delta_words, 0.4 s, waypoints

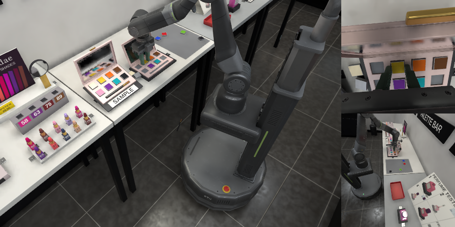R -121 820 1042, 3 100 -1, 65 -1 76, 29. Camera 1708, 1 77 64, 100 -1 0

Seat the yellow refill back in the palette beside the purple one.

R near 3 tipaway 0 close 4
